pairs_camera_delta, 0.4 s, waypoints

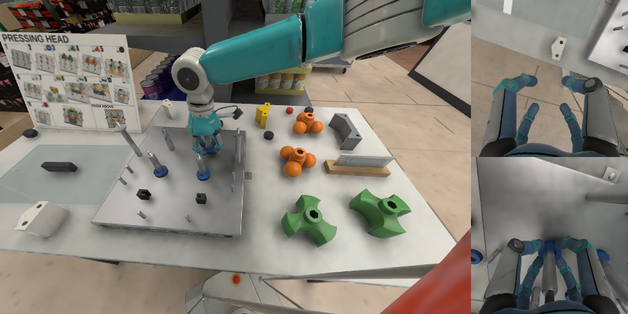R -80 -30 471, 0 65 76, -57 63 -53, 28, tips 0 -20 122, 21 0 122, 0 21 122, -20 0 122. L -438 82 186, 0 63 77, 49 -67 55, 54, tips 0 34 123, 34 0 123, 0 -34 123, -34 0 123. Base. Head -25 50. Camera 1211, 0 -64 -77

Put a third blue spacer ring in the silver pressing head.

R: position x=+1 y=+5 z=+6 rotation rx=+0.1 ry=+0.0 rz=+0.0 grip=-15 thumb thumb_x=+0 thumb_y=+4 thumb_z=-2 index index_x=-5 index_y=+0 index_z=-2 middle middle_x=+0 middle_y=-6 middle_z=-2 ring ring_x=+5 ring_y=+0 ring_z=-2 | L: position x=+0 y=-1 z=+0 grip=+1 thumb thumb_x=+0 thumb_y=+0 thumb_z=+0 index index_x=+0 index_y=+0 index_z=+0 middle middle_x=+0 middle_y=+0 middle_z=+0 ring ring_x=+0 ring_y=+0 ring_z=+0 | base forward=+0 left=+0 turn_left=+0.1 | head pan=+0.3 tilt=+0.0
